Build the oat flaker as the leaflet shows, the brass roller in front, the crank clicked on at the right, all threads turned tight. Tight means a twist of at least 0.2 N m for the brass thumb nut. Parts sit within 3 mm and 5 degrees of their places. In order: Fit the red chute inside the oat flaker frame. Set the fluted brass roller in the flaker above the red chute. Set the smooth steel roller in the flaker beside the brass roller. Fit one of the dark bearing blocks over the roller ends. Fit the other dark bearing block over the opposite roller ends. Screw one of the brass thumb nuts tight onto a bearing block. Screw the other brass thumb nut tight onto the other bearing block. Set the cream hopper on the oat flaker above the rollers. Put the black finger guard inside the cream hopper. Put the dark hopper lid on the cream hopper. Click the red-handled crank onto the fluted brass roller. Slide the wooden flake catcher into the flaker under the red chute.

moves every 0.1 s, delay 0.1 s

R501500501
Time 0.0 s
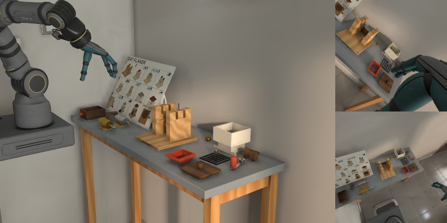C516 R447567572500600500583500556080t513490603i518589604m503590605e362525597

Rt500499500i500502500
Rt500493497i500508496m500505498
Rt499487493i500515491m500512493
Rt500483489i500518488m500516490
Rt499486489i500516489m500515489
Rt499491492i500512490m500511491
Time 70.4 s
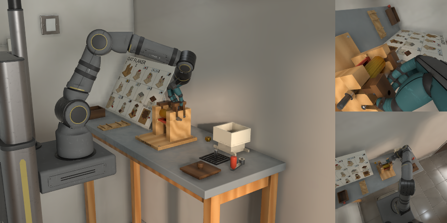C516 R511612660524595518440500580021t512522604i518555605m503556605e442549630

R500502500
R500504499
R500507499
R500509499
R501512499
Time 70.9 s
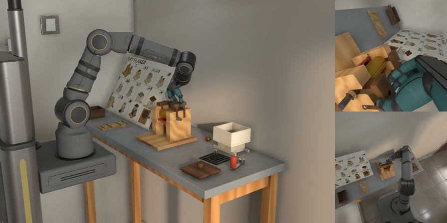C516 R511613660524595518440500580021t511522604i518555605m503555605e442549630

R501510499
R501507499
R501504499t503514497m501494498
hold
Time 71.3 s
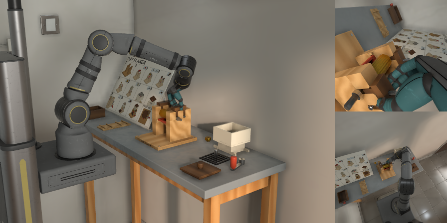C516 R511617660524595518440500580021t512522604i518555605m503556605e443549630

R501501499
hold
hold
Rt502512497i499493499
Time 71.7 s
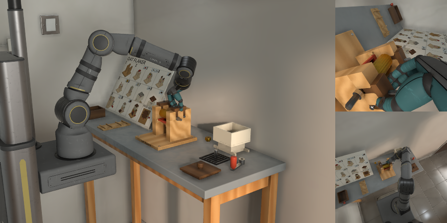C516 R511617660524595518440500580021t513522604i518556605m504556605e443549630

Rt501503500i500501501m500501500
Rt500487502i501516503m500510502
Rt500474500i502525501m501522501
Rt500470498i502526498m502527500
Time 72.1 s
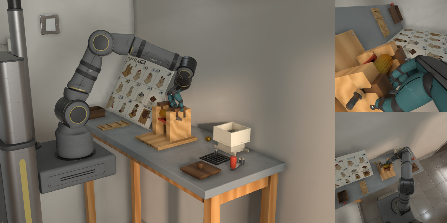C516 R511617659524595518440500580044t513511606i518571608m504566607e443549630

Rt500478497i502518496
Rt500489498m501514498
hold
Rt500499500
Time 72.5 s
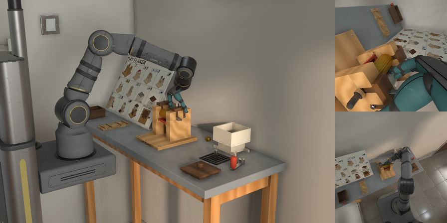C516 R511617660524595518440500580080t513490603i520585606m505588606e443549630

hold
R500490499500502500500t500509501i500497500m500494500
R500472498500505501500t500512501i500491500m500489500
R505466498500510503500t500512501i500492499m500488500
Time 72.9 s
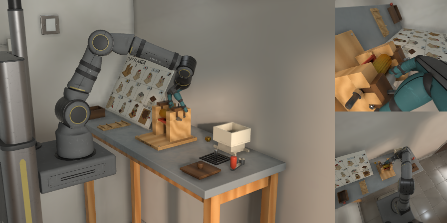C516 R511614659524595517442500582074t512495604i520581607m505584605e442549629

R516476500500515505500t500509500i500495498m500488500
R527491502499519506500t500505499i500494499m500488500
R534498503499521506500t500503498m500490500
R537500503499522506500t500508499i500494500m500495500
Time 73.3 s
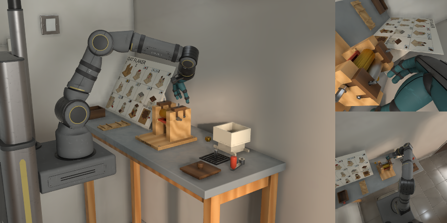C516 R519608660521597511461497592053t513505605i520572605m505569605e445550630

R538500503500523506500t500504500i500495500m500497500
R538500503500522506500t500505500i500496500
R538500502500522506500t500502500i500499500m500498500
R536505502500522506500t500507500i500497500m500496499
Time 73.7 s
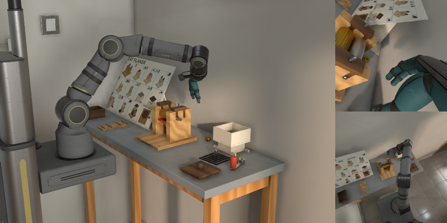C516 R533608660515599506489496599043t513511604i520567605m505566605e454556633

R531514502500522506500t500501500i500499500m500499500
R522528502499522506500m500501500
R513545502499522505500e503508512
R505557501499522505500e500506514
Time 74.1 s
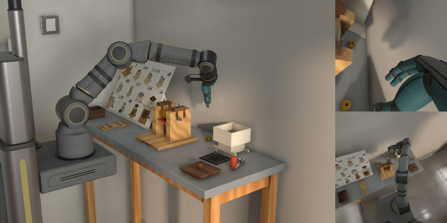C516 R541617661507600502517497598041t513513604i520566605m505566605e459561636

R502563500500522506500e501507513
R500556499500519505500e503508510
R500544499499515504500
R500527500499509502500
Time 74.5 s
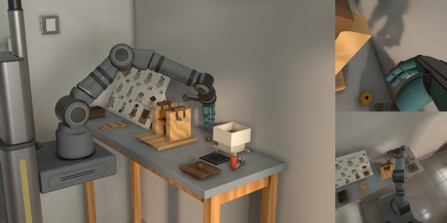C516 R542638661501600500541499591041t512512604i520566605m505566605e460565640

R500513500
hold
hold
hold
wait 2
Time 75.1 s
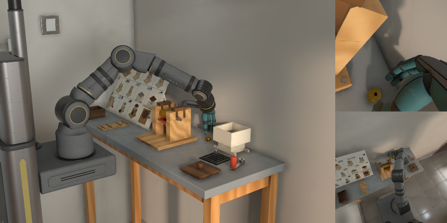C516 R542641661500600500544500590041t512512604i520566605m505566605e460565640

R500499500
hold
R500499500
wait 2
R500511501
R500522502
R500525502
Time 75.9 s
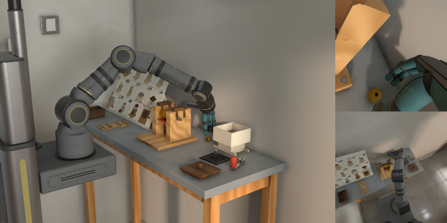C516 R542644662500600500544500590041t512512604i520566605m505566605e461566641

R499519500
R500510500
hold
R500501500
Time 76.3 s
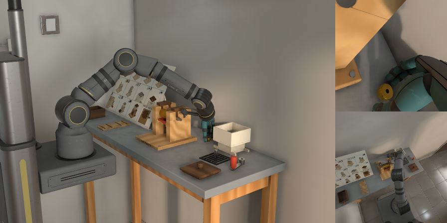C516 R542649662500600500544500590041t512512604i520566605m505566605e463568641

Rt500503500i500497500m500497500
Rt500508500i500492500m500492500
Rt500512500i500488500m500488500
Rt500511500i500488500m500488500
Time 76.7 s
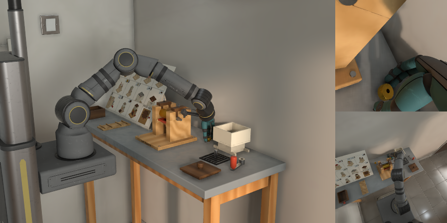C516 R541649662500600500544500590027t513519605i520559605m505559605e463568641

Rt500510500i500494500m500495500
Rt500499500i500499500m500499500
Rt501505498i499498499m500498498
Rt501510496i499495498m500495497
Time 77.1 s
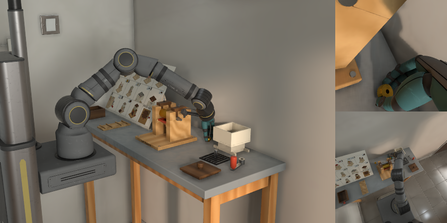C516 R541649662500600500544500590020t513522605i520554606m505555605e463568641

Rt501514496i499494498m500494497
Rt501512497
Rt501512497i499493498m500493498
hold
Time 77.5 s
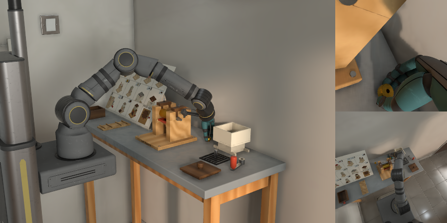C516 R541650662500600500544500590018t513523604i520554605m506554605e463568641

hold
R500485500500498500500
R500469500500495500500
R500452500500489500500
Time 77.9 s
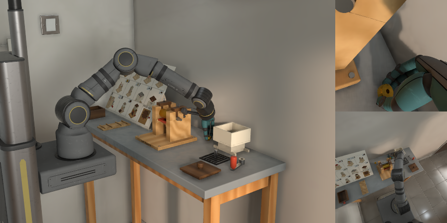C516 R541645662500600500542500591018t513523604i520553605m506554605e462567640

R500442500500483500500
R501436499500479500500
R501434499500478501500e509504490
R500435500500478501500e515511490
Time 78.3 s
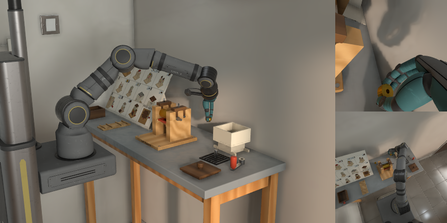C516 R542622662501600500519500598018t513523604i520553605m506554605e462565637

R498439500500477501500
R492452499500477500500
R485467498501477500500
R479483499501477501500
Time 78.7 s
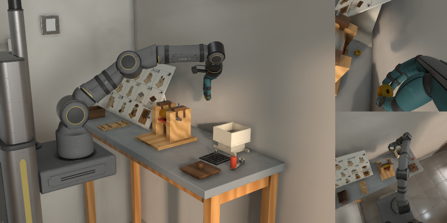C516 R539604662501600500490501600018t513523604i520553605m506554605e468570632

R475493498500477501500
R472499498500477501500
R471500498500478500500
R471500499500478500500
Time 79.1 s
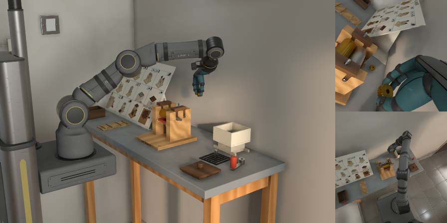C516 R529602661500600500462500593018t513523604i520553605m506554605e465567633

R471499499500477501500
R471499499500477501500
R472501498500477501500
R474509498500478500500
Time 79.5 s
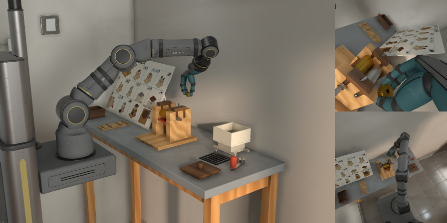C516 R519602660500600500437500578018t513523604i520553605m506554605e460562635

R477516498500479500500
R483515499500483500500
R490508500500487501500
hold
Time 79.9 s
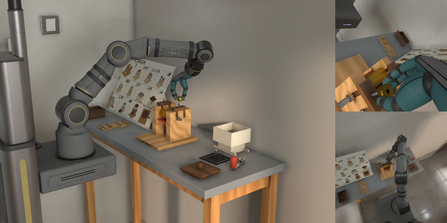C516 R512607660500600501421500561018t513523604i520553605m506554605e457560636

hold
hold
R500502499499500500500
R500504499
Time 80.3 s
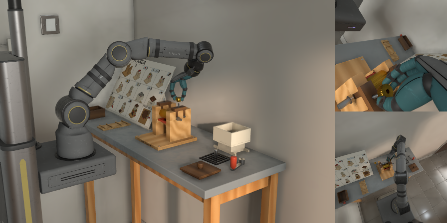C516 R512607660500600500420500559018t513523604i520553605m506554605e457560636

R500506499e499501504
R500507500
R500508500
R501507500
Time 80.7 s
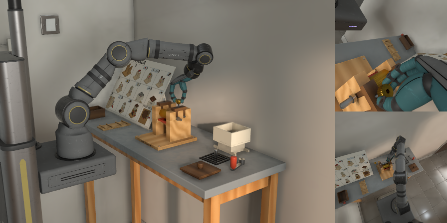C516 R511610660500600500420500559018t513523604i520553605m506554605e457561638

R501506499
R500504499
hold
hold
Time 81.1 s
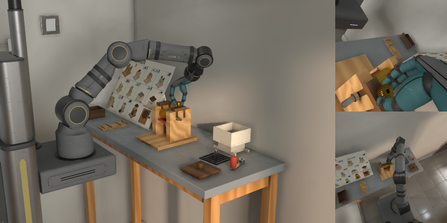C516 R512612660500600500420500559018t512523604i520553605m506554605e457561638

hold
R500499499500523500500t502515496
R500499499500546500500i499493498m499492497
R500499499500562499500
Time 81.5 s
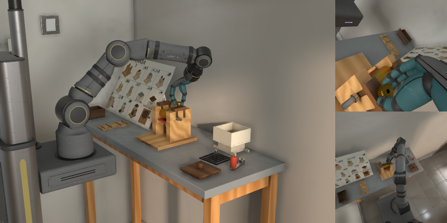C516 R512612660500600499437500577017t512524604i520553605m506554605e453557636

R500499500500565499500
R500499500501566500500
R500499499501566500500
R500499499500565500500
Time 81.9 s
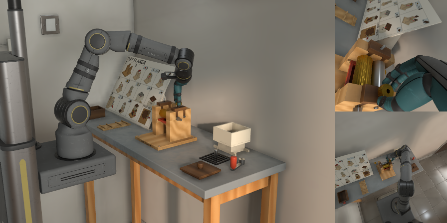C516 R511612660500600499514501599017t512524604i520553605m505554605e436546628

R500500499500564500500
R500500499500557499500
R500500499501550499500
R500499500500546499500
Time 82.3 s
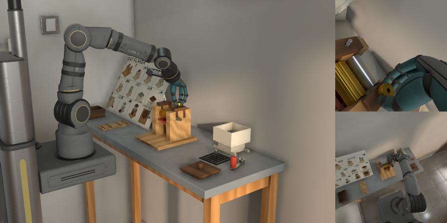C516 R511612660499600499577501564017t512525604i520555605m505555605e423543618

R501499500500545499500t503513496i498491497
R501499500500545499500
R501499500500546499500
R501499500500553499500
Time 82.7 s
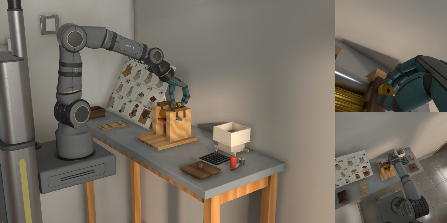C516 R511612660499600500599501512017t514525604i520555605m505555605e421542618

R501499500499560499500
R502499499499565499500
R502499499499566499500
R501499499499566499500t500514496e532517545
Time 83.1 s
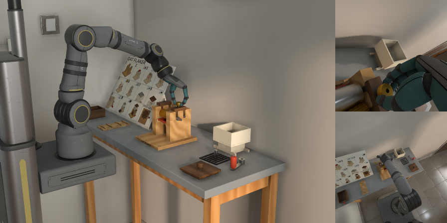C516 R512612660499600500579501438017t514524604i520554605m505554605e429545629

R501499499499565499500
R501499499499565500500
R500499499500561500500t500512497i500494499m500495498
R500500499500542500500t501504499i500498499m500498499
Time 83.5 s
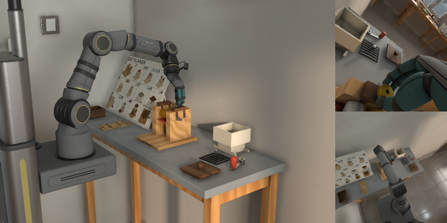C516 R512612660500600500509500400017t512523605i520553605m505553605e441554644

R500499499500521500500t501500500i500501500m500501500
Rt501499500i499502500m500501500
R500500500500497500500t501498500i499502500m500502500
R501500500500476500500t501498500i500503500m500502500
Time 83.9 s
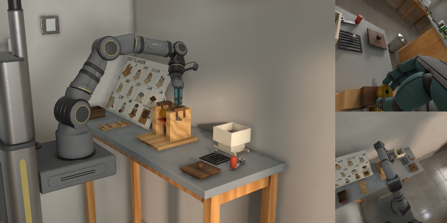C516 R512612660500600500491500400022t512521605i520555605m505555605e444556646

R501500500500454500500t501496500i500505500m500505500
R500499499500440500500t500497500
R499499500500435500500
R499499500500435500500
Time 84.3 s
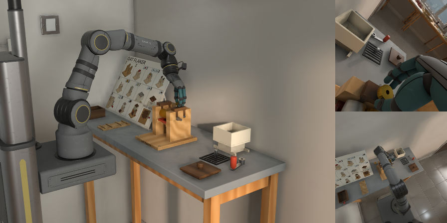C516 R512612660500600500554500416029t513518605i520560605m505560605e433547636

R499500501500434500500
R500500500500435500500
R500500500500436500500
R500499500501442500500
